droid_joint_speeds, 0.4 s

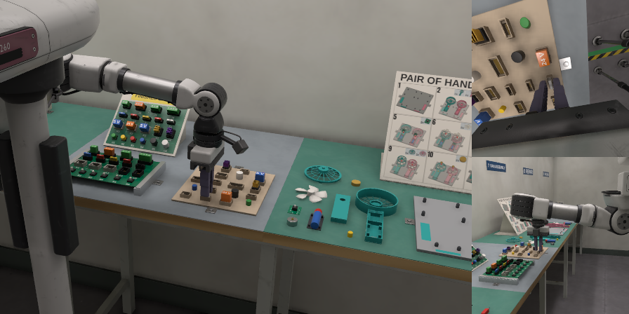R joints -23 99 94 113 83 84 3, 618 -250 835, 0 1 -100, -100 4 0, 13. Torso joints 562. Camera -449 -550 1427, 89 19 -41, 23 -97 5

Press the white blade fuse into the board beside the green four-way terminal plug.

[0.00, -0.01, 0.01, 0.00, 0.01, -0.01, 0.00, 1.00, 0.000]
